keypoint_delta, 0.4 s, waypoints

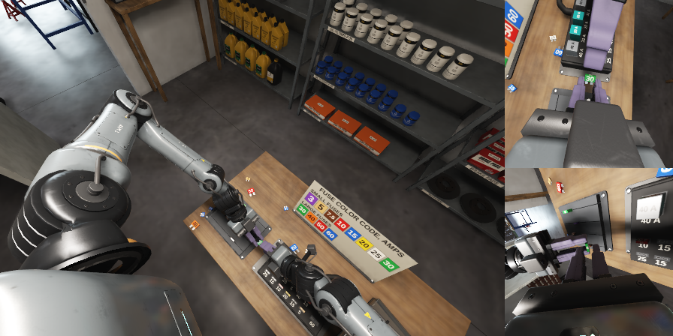R 48 752 103, -48 73 49, 47 69 -55, 17. L 17 779 135, 50 71 -51, -72 0 -70, 18. Base. Camera 893, 0 88 48, 100 0 0

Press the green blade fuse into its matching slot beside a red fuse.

R501501501496495500498496503 L500500500506501507493501494 B500500500
